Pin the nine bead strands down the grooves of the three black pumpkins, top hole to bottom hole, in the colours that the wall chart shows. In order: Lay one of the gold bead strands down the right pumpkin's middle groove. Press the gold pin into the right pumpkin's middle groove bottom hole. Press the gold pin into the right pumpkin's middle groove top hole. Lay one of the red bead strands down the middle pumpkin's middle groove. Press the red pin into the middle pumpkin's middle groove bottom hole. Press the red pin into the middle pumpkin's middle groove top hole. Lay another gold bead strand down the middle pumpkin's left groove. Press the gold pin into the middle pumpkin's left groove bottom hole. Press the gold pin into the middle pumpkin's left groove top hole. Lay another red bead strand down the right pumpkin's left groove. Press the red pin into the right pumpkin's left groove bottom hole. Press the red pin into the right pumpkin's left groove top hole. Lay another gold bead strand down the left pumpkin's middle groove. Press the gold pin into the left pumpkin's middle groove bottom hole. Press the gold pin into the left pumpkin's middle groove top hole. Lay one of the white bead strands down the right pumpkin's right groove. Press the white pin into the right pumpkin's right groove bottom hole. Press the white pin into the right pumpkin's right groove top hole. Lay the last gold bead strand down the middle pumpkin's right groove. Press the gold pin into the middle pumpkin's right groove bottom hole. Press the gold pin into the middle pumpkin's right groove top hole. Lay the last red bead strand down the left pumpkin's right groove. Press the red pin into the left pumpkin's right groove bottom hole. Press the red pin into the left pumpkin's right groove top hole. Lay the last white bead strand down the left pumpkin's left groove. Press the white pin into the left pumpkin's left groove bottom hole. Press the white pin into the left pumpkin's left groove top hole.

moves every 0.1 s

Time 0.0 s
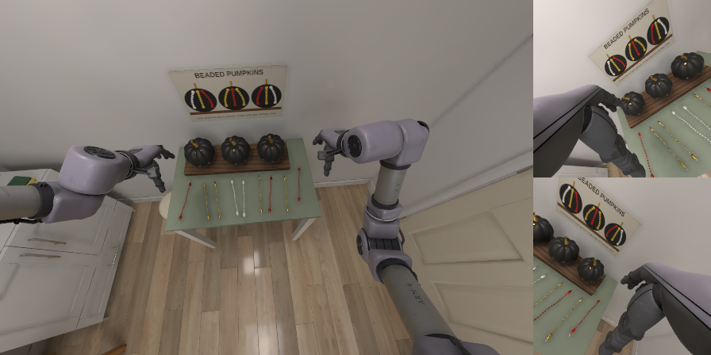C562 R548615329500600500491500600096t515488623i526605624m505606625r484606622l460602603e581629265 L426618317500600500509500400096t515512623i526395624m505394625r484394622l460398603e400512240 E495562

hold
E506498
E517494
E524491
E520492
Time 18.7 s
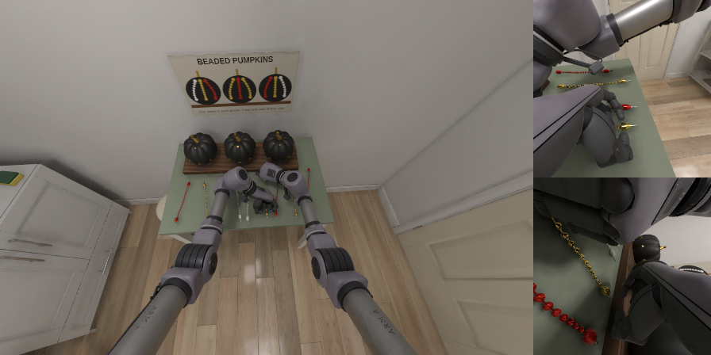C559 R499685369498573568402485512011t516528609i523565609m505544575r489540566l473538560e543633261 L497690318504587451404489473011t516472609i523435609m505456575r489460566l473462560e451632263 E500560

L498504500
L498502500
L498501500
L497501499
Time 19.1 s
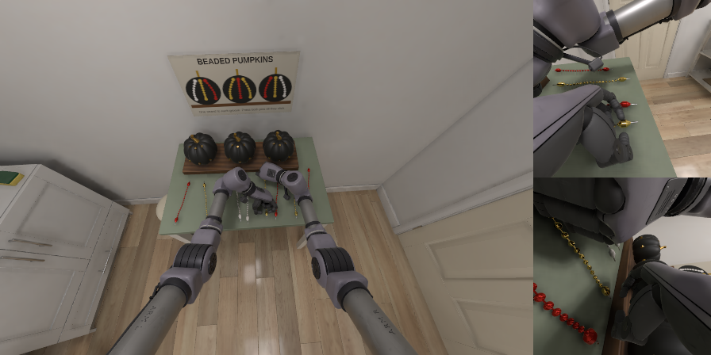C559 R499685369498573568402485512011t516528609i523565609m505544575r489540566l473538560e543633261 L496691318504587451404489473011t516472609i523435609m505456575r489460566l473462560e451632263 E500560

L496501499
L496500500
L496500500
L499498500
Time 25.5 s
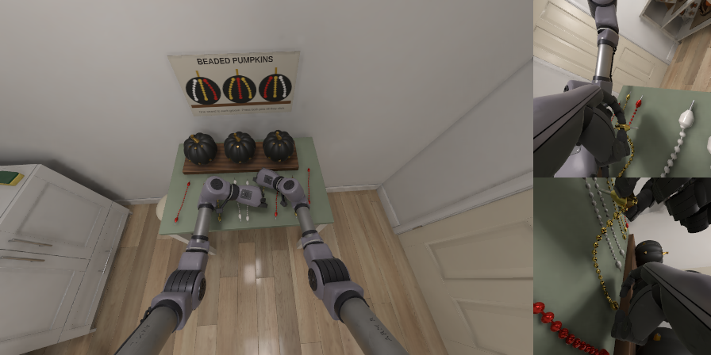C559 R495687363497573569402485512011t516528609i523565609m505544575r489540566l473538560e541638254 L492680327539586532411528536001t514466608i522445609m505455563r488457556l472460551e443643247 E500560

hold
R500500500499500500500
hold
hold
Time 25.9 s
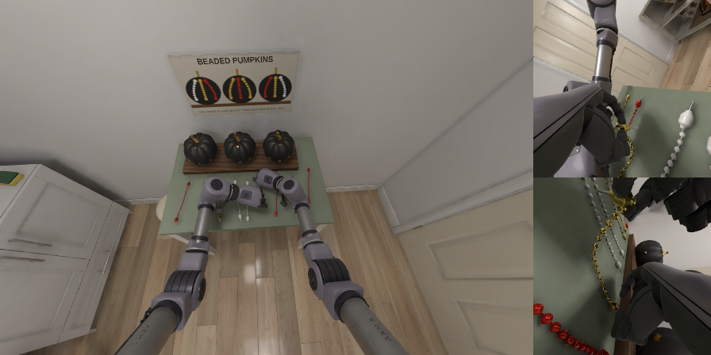C559 R495687363497573568402485512011t516528609i523565609m505544575r489540566l473538560e541638254 L492680327539586532411528536001t514466608i522445609m505455563r488457556l472460551e443643247 E500560

hold
R500501500
R500504500
R500505500
R500505500
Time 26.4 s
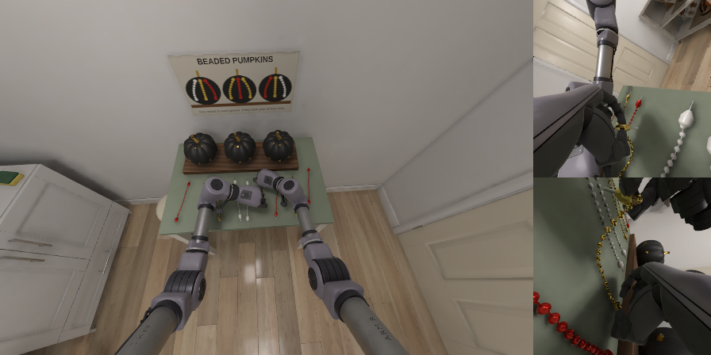C559 R496689362497573568402485512011t516528609i523565609m505544575r489540566l473538560e541638255 L492680327539586532411528536001t514466608i522445609m505455563r488457556l472460551e443643247 E500560

R500506500
R500505500
R499505500
R500505500
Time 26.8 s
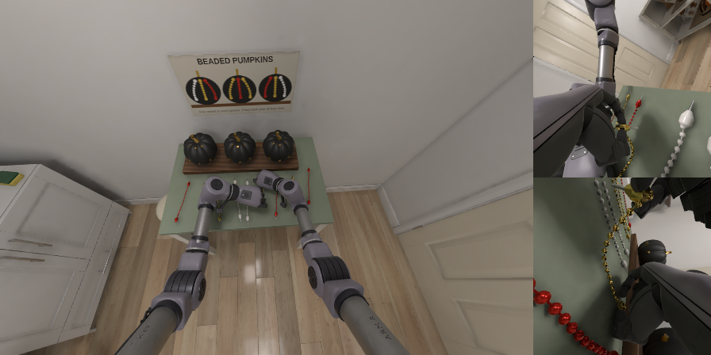C559 R495691363497573568402485512010t515529608i522565609m505544575r489540566l473538560e541637256 L492680327539586532411528536001t514466608i522445609m505455563r488457556l472460551e443643247 E500560

R500506499
Ri500500501 L500500500
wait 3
Rt501503501i500497501
Rt501504501i500496501
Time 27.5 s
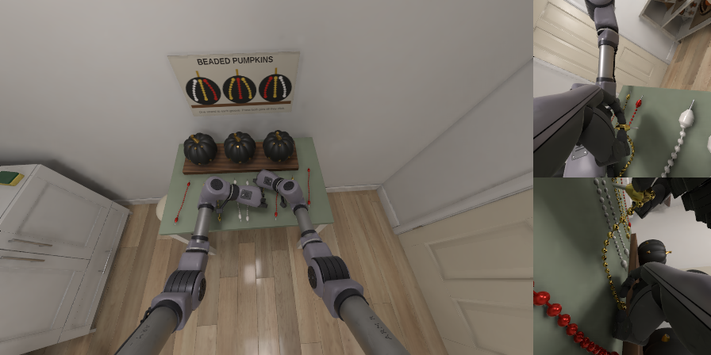C559 R495691363497573568402485512010t514529608i522564609m505544575r489540566l473538560e541637256 L492680327539586532411528536001t514466608i522445609m505455563r488457556l472460551e443643247 E500560

hold
Rt501503500i500496501
Rt501503500i500496501
hold
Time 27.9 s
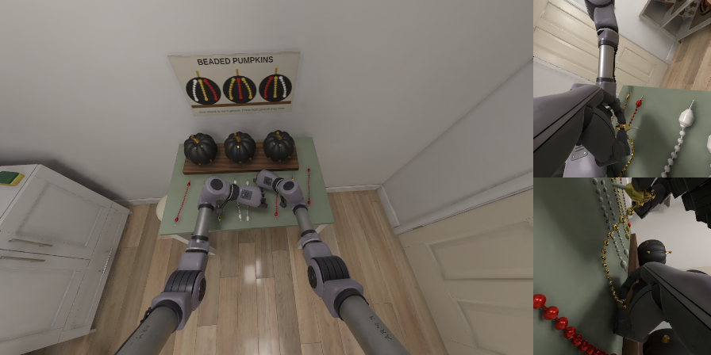C559 R495691363497573568402484512004t515533608i522560609m505544575r489540566l473538560e540637256 L492680327539586532411528536001t514466608i522445609m505455563r488457556l472460551e443643247 E500560

R503506498500500499500t501503500i500496501
Rt500503500i499496501
Rt500499500i500500501
Rt501504497i500496498m500500498r500500499l500500499
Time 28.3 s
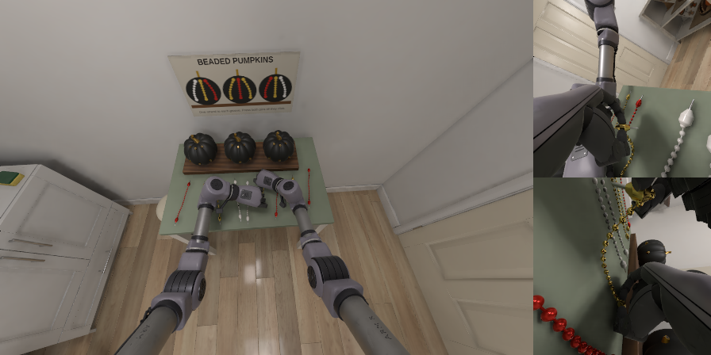C559 R495691363497573568402484512002t515534609i522559609m505544575r489540566l473538560e540637256 L492680327539586532411528536001t514466608i522445609m505455563r488457556l472460551e443643247 E500560

Rt502510494i499491495m500500497r500500497l500500497
Rt502513493i499488493m500500497
Rt502511495i499489495m500500497r500500497 Lt501493497i500505498
Rt502511495i499488495m500500497r500500497l500500498
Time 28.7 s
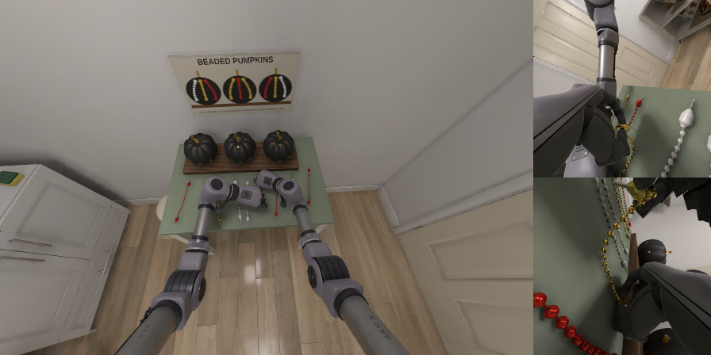C559 R495691363497573569402485512000t515536607i522558608m505544571r489540563l473538557e540637256 L492680327539586532411528536001t514466608i522445609m505455563r488457556l472460551e443643247 E500560

R502502497m500500497l500500498
R502498498t503512495m500500497r500500497l500500498
R501492498499500501500t503512494i499488494m500500497r500501497l500500498 L500499500502502501500
R499486498497500503500t503510495i499490495m500500497l500501498 L498497501504504501500
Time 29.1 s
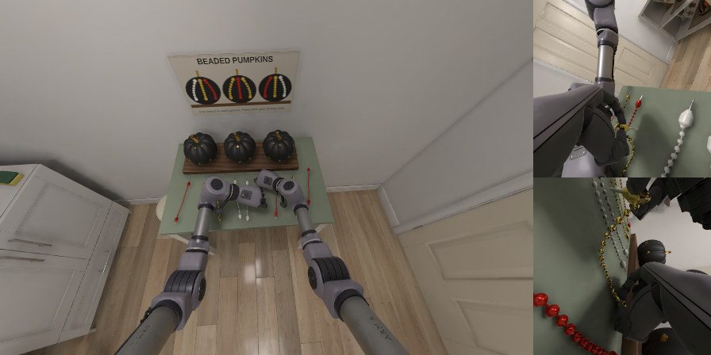C559 R495689362497573568402484513000t514536608i522557609m505544567r489540559l473538554e541637255 L492680327539586532411527537001t513466608i522445610m505455563r488457556l472460551e443643247 E500560

R497485498494500504500t502506497i499494497m500500497r500501497l500501498 L497495502508507501500
R496486498491500505500t502505498i500495498m500500497r500501498l500501498 L496494503511510502500
R495486498489501506500l500501498 L495493504513511503500
R495484498489501507500m500501498r500502499 L494492504513511503500
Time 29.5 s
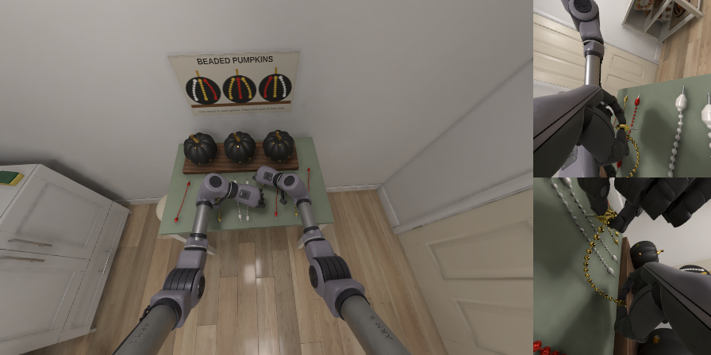C559 R493683361492581558404479516000t515535608i522557609m505544564r488542556l472539552e541637256 L490677329542582540416517552001t513466608i522445610m505455563r488457556l472460551e442643248 E500560

R494485497489501507500l500501499 L494493503513511503500
R495485498489501506500 L495493503513511503500
R495484498489501506500 L495492504514511503500
R495484498488501506500 L494492504514512503500
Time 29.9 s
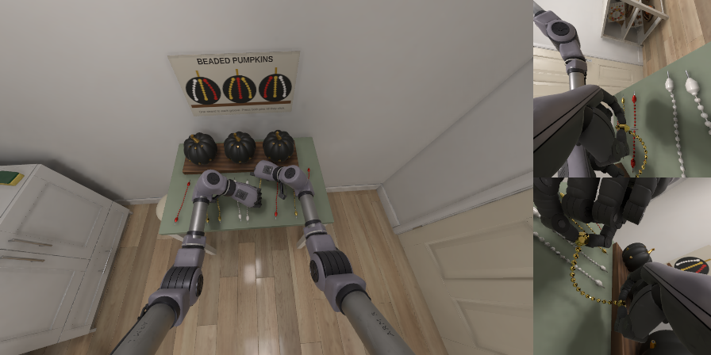C559 R491676359485588544406473522001t515535608i522557609m505545563r488543556l472540551e542634260 L488673331546574549426501568001t513466608i522445610m505455563r488457556l472460551e441642249 E500560

R495484498488502506500 L494493503513512503500
R495483499489502505500 L495493504513512502500
R495483498489502505500 L495493504513511502500t503493498i500507497
R494482498488502506500 L494493504513511503500
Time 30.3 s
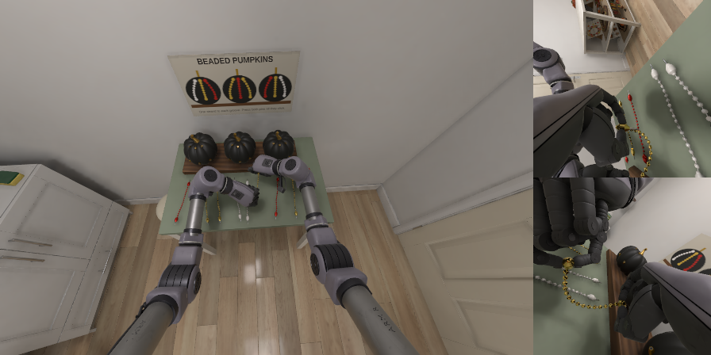C559 R488669358478593529409470529001t515535608i522557609m505545563r488543556l472540551e542631263 L486670332552565555440483578001t514466608i522445610m505455563r488457556l472460551e439641250 E500560

R494483497488502506500 L494492504513512503500
R495482497488502505500 L494492504514512503500
R495482497488501505500 L494492504514511503500
R494482497488502505500 L494493503513511503500
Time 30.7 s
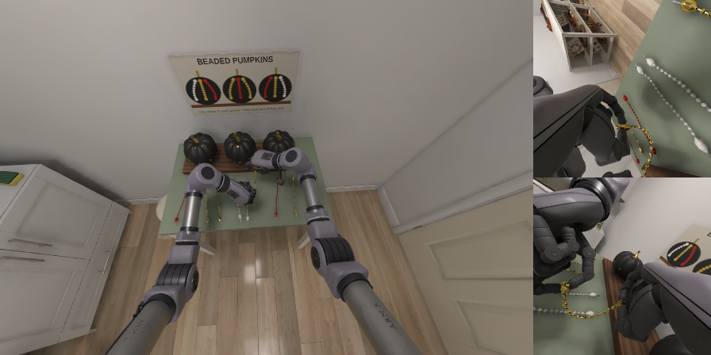C559 R485662356471595512413469537001t515535608i522557609m505545563r488543556l472540551e542627268 L484666334559556557455464582001t514466608i522445610m505455563r488457556l472460551e438641251 E500560

R495482496488502505500 L494492504513512503500
R495482496488502505500 L494492504513512503500
R495482496488502505500 L494492504514512503500
R494482496488502505500 L494493504514511503500
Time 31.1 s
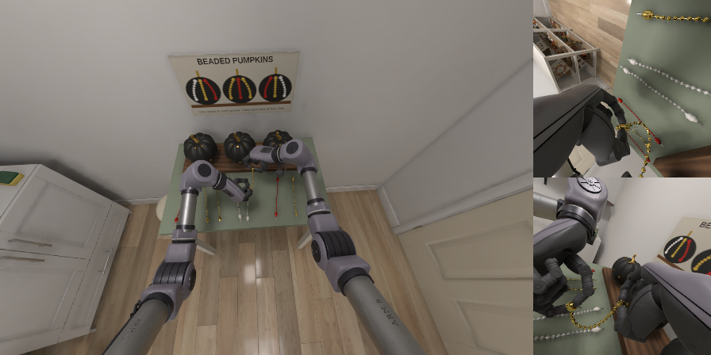C559 R483654353464593496416470546001t515535608i522557609m505545563r488543556l472540551e542623271 L481662336568547557472445579001t514466608i522445610m505455563r488457556l472460551e436640252 E500560

R494482496488502505500 L494493504513511503500
R495482496489502505500 L495493504513511503500
R496485497491502504500 L496493504511509502500
R497489497493501503500 L497495502508507502500
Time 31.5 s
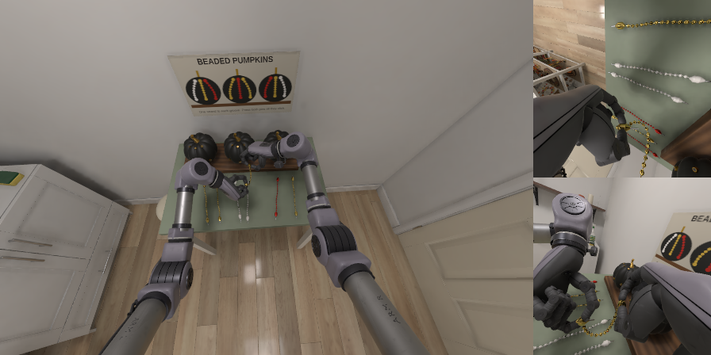C559 R480646351458589483420472553001t515535608i522557609m505545563r488543556l472540551e542620273 L479659337574540554487430570001t514466608i522445610m505455563r488457556l472460551e434639253 E500560

R498494498 L498497501505504501500
R499498500498500500500i500494497
R500500500499500500500
hold
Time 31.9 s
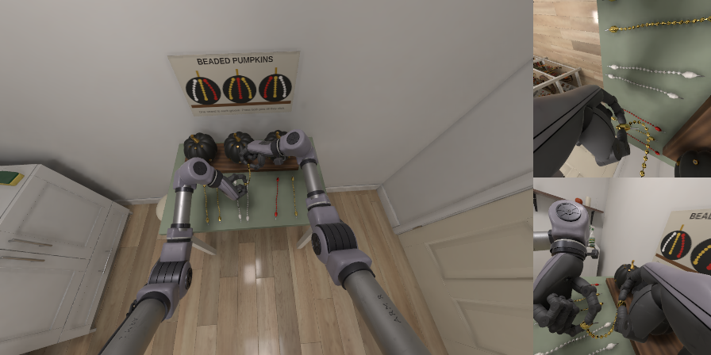C559 R480644351457588479420474555001t515535608i522557609m505545563r488543556l472540551e542619274 L479658337576538553490427567001t514466608i522445610m505455563r488457556l472460551e433639253 E500560

hold
hold
hold
B506498492
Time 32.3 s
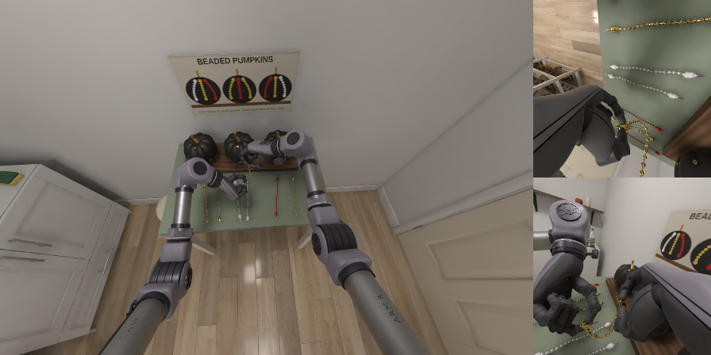C559 R480644351457588479421474555001t515535608i522557609m505545563r488543556l472540551e542619274 L479658337576538553490427568001t514466608i522445610m505455563r488457556l472460551e433639253 E500560

B518493475
B530489459
B535486451
B533487455
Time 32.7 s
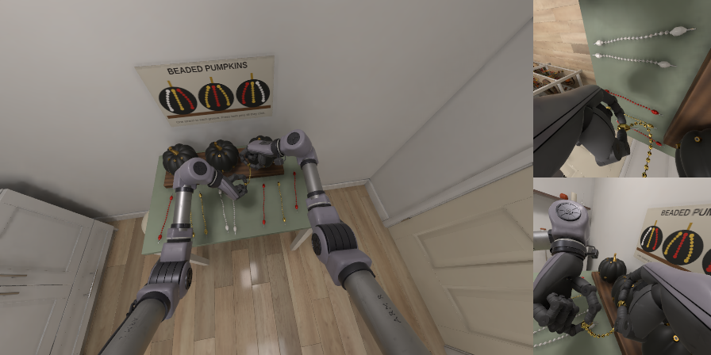C559 R479644349457588479420474554001t515535608i522557609m505545563r488543556l472540551e544619275 L478658336575538554489427567001t514466608i522445610m505455563r488457556l472460551e436639254 E500560

B523491469
B509497487
hold
hold
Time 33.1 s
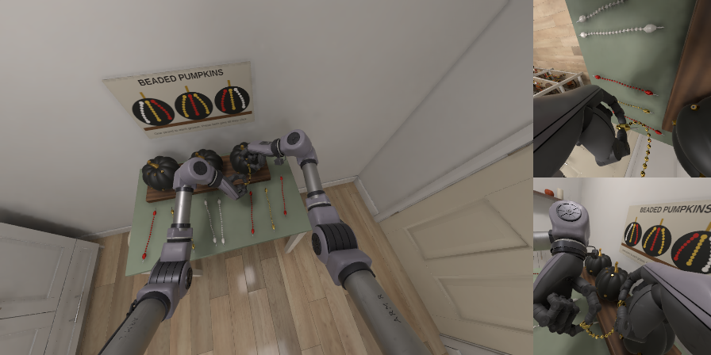C560 R478645348456588480421474556001t515535608i522557609m505545563r488543556l472540551e538620271 L476659335577538552491427568001t514466608i522445610m505455563r488457556l472460551e430640251 E500560

hold
hold
hold
hold
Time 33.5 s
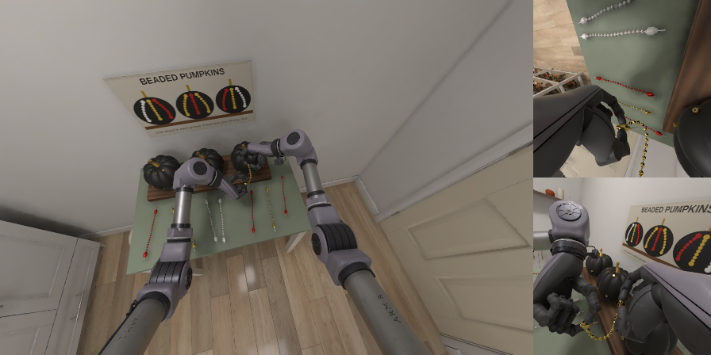C560 R478645349456588480421474556001t515535608i522557609m505545563r488543556l472540551e539620271 L477659335577538552491427568001t514466608i522445610m505455563r488457556l472460551e430640252 E500560

hold
hold
hold
hold
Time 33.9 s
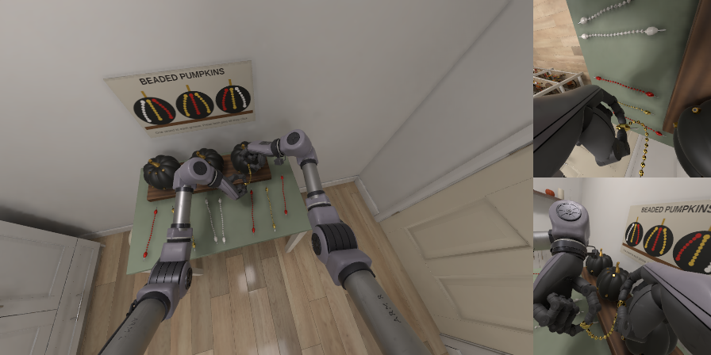C560 R478645349456588480421474556001t515535608i522557609m505545563r488543556l472540551e539620271 L477659336577538552491427568001t514466608i522445610m505455563r488457556l472460551e430640252 E500560

hold
R500500502500502501500 L500502502500499497500
R500501504499504503500 L501504504501498494500
R499502505499507504500 L502507507502496491500
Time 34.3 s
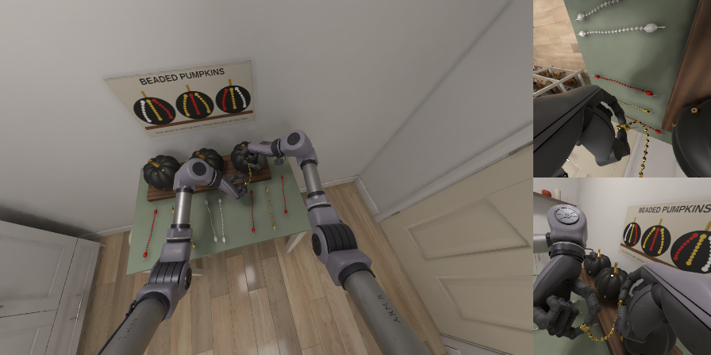C560 R478645350454587481424472558001t515535608i522557609m505545563r488543556l472540551e539621271 L477660336578534553487427567001t514466608i522445610m505455563r488457556l472460551e430640251 E500560

R499503507499509505500 L503510509503495487500
R499503509499510506500 L503511509503494485500t502492496i499508495
R499502510499511507500 L503511510503494484500t502490496i499510494
R499503510499511507500 L503511511503493484500t502489495i499511493
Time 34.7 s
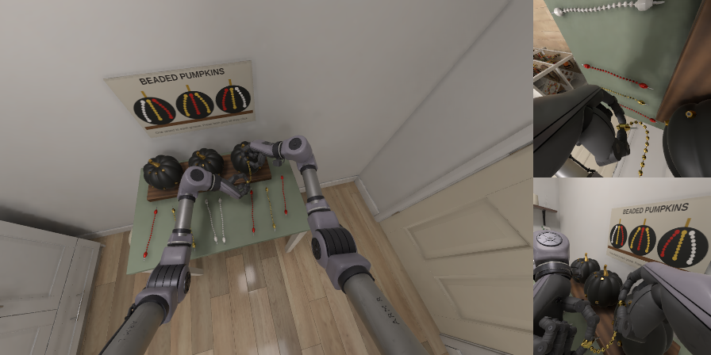C560 R477646354444582487436467569001t515535608i522557609m505545563r488543556l472540551e539624269 L478663341578516560466430563001t514466608i522445610m505455563r488457556l472460551e429642249 E500560

R499503509499511507500t501506497 L503511510503493484500t503488495i499512493
R499503509499512507500 L504510509503493484500t504486494i499513492
R499503509499511507500 L504510508503492485500t504485493i499514491
R499504509499511507500 L504510508503492486500
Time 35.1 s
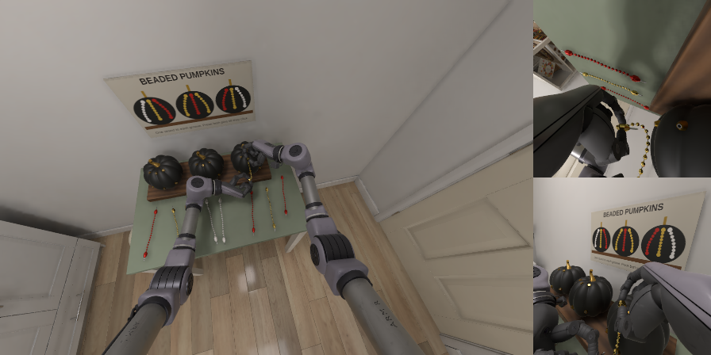C560 R476647358434575495452463579001t514535608i522557609m505545563r488543556l472540551e538627266 L480667346573495568444439555000t514465608i522445610m505455563r488457556l472460551e431643248 E500560

R499504508499510506500 L504508508502493487500
R499504506499508504500t502507497i499493497 L503505507502494489500
R499503505499506503500t502506497i500494497 L501504505501496493500
hold
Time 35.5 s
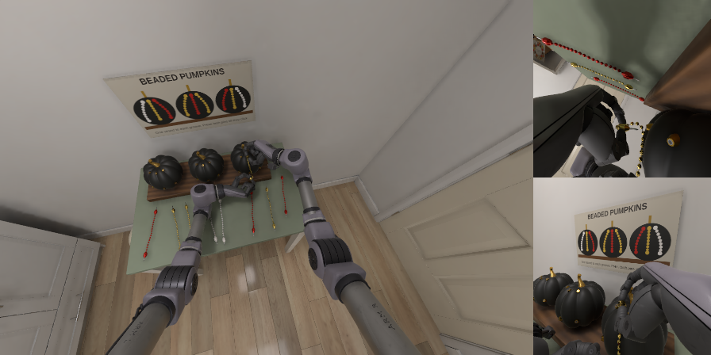C560 R476649361429570503465461585001t514535608i522557609m505545563r488543556l472540551e537629263 L480669349565482574430448549000t513465608i522446610m505455563r488457556l472460551e434643249 E500560

L500500501500499499500t504487494i499512493
Lt503492496i499508495m500499499
Lt503493497i499507496
L501501500
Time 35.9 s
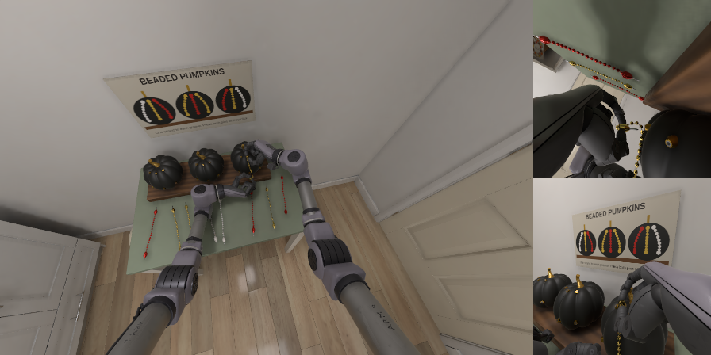C560 R476649361429570503466461585001t515535608i522557609m505545563r488543556l472540551e537629263 L480669349564482575429448548001t513466608i522445610m505455562r488457556l472460551e434643248 E500560

R500502501 L501502502499500500500
R500504501 L501502505498501500500
R500503502 L501502505
R500503502 L501502504
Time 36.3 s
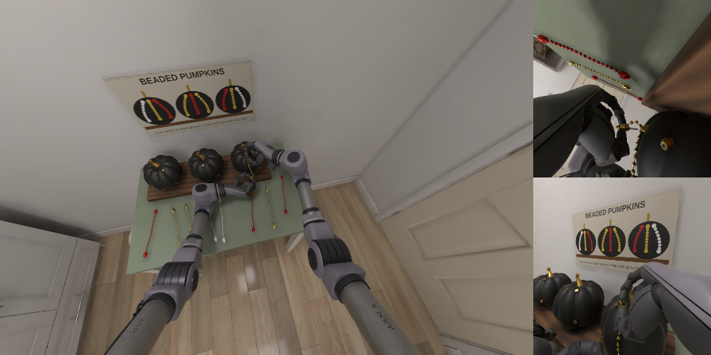C560 R476650362429570503466461585001t515535608i522557609m505545563r488543556l472540551e537629264 L481670351565483574430449550001t514466608i522445610m505454562r488457556l472460551e434641251 E500560

R500503501 L501502503
R500502501 L500501503
R499501502
L499500501
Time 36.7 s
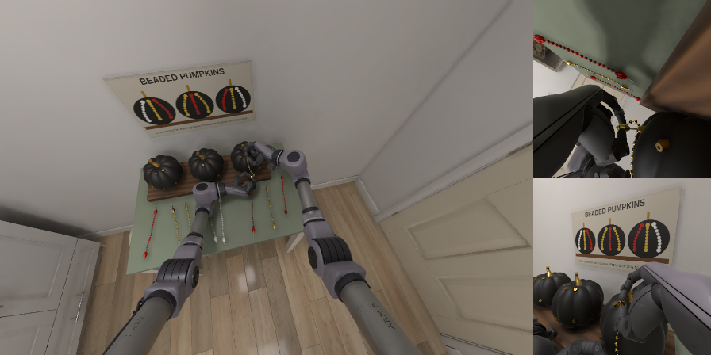C560 R476651363429570503465461585001t515535608i522557609m505545563r488543556l472540551e537628264 L481671352565483574430449550001t514466608i522445610m505454562r488457556l472460551e435640253 E500560

hold
hold
L500500501
hold
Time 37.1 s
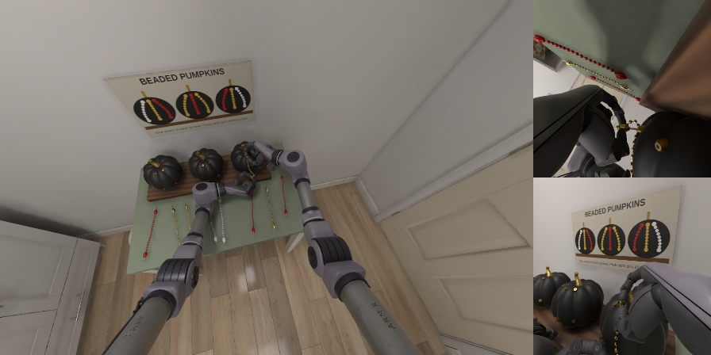C560 R476651363429570503465461585001t515535608i522557609m505545563r488543556l472540551e537628264 L481671352565483574430449550001t514466608i522445610m505454562r488457556l472460551e435640253 E500560

hold
hold
R500501501 L500500500499500499500
R500502502 L499500501
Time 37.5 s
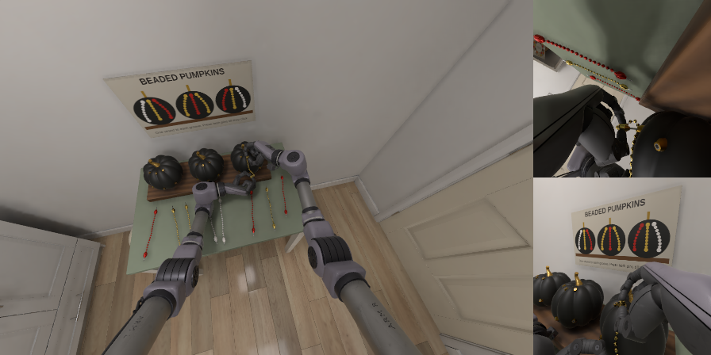C560 R475651363429570503466461585001t515535608i522557609m505545563r488543556l472540551e537628265 L481671352565483574429450550001t514466608i522445610m505454562r488457556l472460551e435640253 E500560

R500502502 L499500502
R500503501t502507497i500494497 L499500503
R500503501500500499500t502509496i500492496 L499500503
R500503501t502510496i499491496 L499500503t503492497
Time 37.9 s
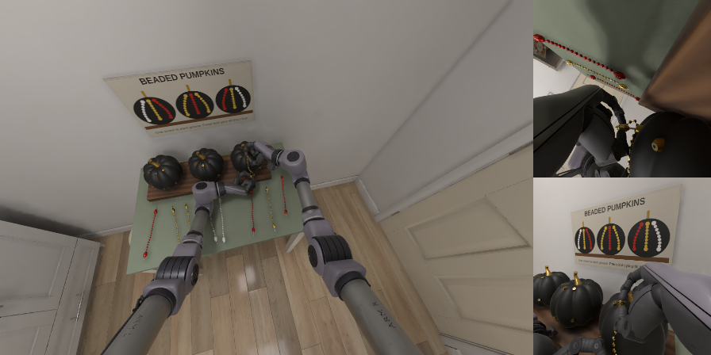C560 R476652363429570503465461585001t515535608i522557609m505545563r488543556l472540551e537627265 L481671353565483574429450550001t513466608i522445610m505454562r488457556l472460551e434639254 E500560

R499503501t502512495i499490494 L499500503t503490496i499509495
R499503501t502513494i499488493 L499500503t503489495i499511494
R499502501t503514493i499487492 L499500504t504488495i499512493
Rt502513494i499488493 Lt504487494i499513492
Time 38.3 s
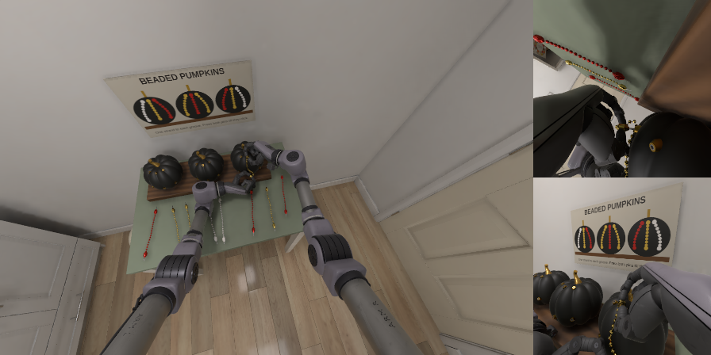C560 R475653364429570503465461585000t515536608i522557609m505545563r488543556l472540551e537627266 L480671353565483575429450550000t513465608i522445610m505454562r488457556l472460551e434638255 E500560

R500501501t503514493i499487492 Lt505485493i499514491
hold
hold
R500500501 Lt504486493
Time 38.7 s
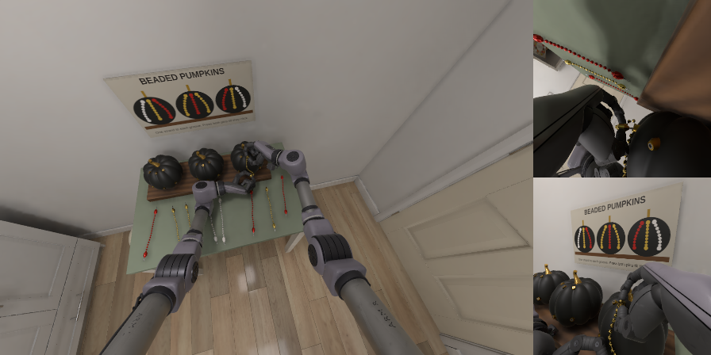C560 R475653364429570503465461585000t515536608i522557609m505545563r488543556l472540551e537627266 L480671354565483575429450550000t513465608i522445610m505454562r488457556l472460551e434638256 E500560

hold
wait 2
Rt503513494i499488493 Lt504487494i499513492m500501501
Rt502507497i500494496m500499504r500498504l500499503 Lt504493497i500506496m500502504r500502504l500501503
Rt501497500i500503499m500499509r500499506l500499505 Lt503503500i501495499m500502509r500501506l500501504
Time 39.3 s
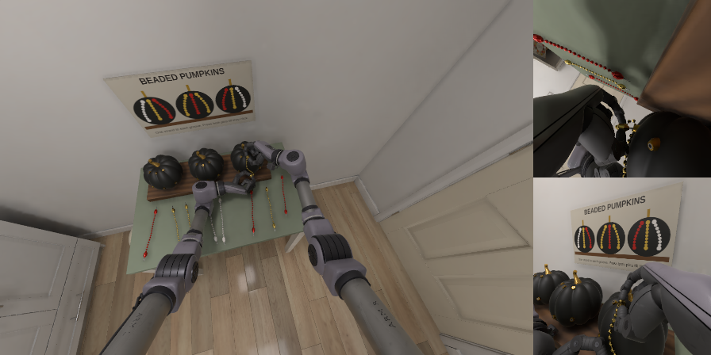C560 R475653364429571503465461585000t515536608i522557609m505545563r488543556l472540551e537627266 L480671354565483575429450550000t513465608i522445610m505455563r488457556l472460552e434638256 E500560

Rt501493500i501507500m500500508r500498508l501498508 Lt503507500i501491500m500500508r500502508l501502507
Rt501492501i501508501m500500506 Lt502508500i501491500m500500506l501502506
Rt500494501m500500504r500499504 Lt501506501i501493501m500500504r500501505
Rt499498500i500502500r500499503 Li500498500
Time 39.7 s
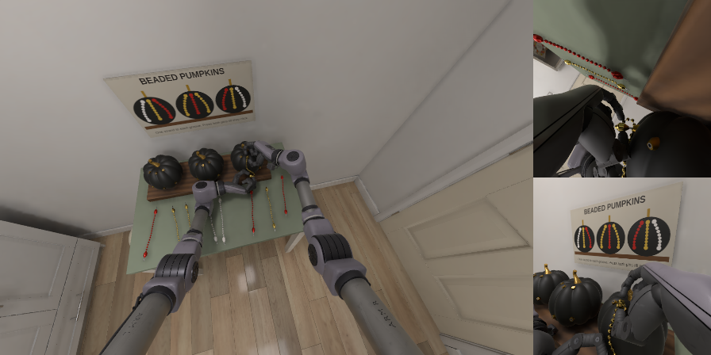C560 R476653364429571503465461585011t516528608i523565610m505544573r489541564l473538559e537626266 L480671354564483575429450550010t515471608i523435609m505456572r489459565l473462559e434638256 E500560

R499499500 Lt500504501m500500502
R500499500501500499500i500499500 L500500501499499499500
R500499499503499497500 L500499500497497499500
R501496498507498495500 L500499497495494498500
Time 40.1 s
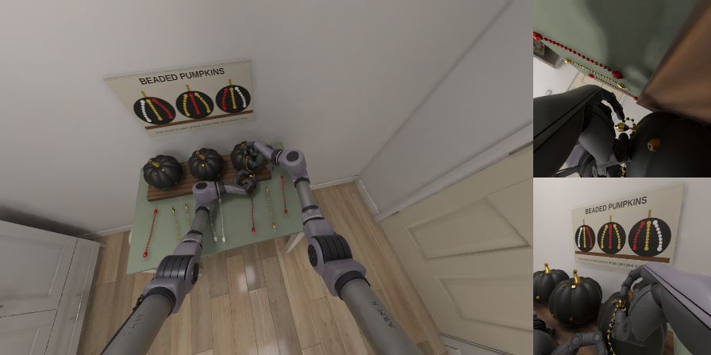C560 R476652364431572504464460584011t515528608i523565610m505544574r489540566l473538559e537627265 L480671354562484576428452549012t515473608i523435609m505456574r489459566l473463559e435639254 E500560

R501492496510497492500 L501498494493490497500
R503490495512497489500 L501498491491488496500t500499500
R504490497513497488500 L501498491490487495500t500498500
R505491501513496488500 L500497492490486495500
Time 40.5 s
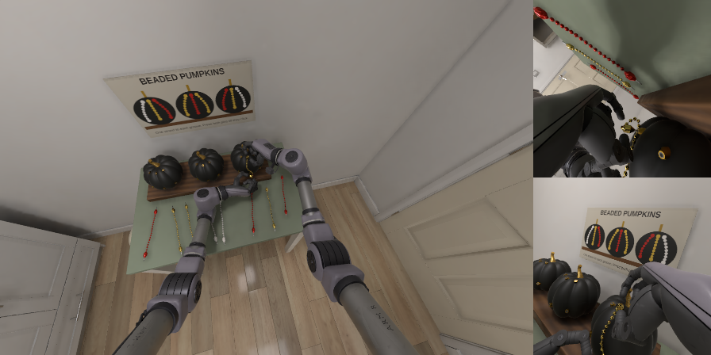C560 R477649362442580515454453575011t515528608i522564610m505544574r489540566l473538559e536630262 L480671351548492588417462542013t515473609i523435609m505456574r489459566l473463559e437646242 E500560

R507493506513496488500 L500497495490486495500t500498500
R510494510514496488500 L499497497490486495500
R511494513513497489500 L497496499490486495500
R512498516513497488500 L497496500490486495500
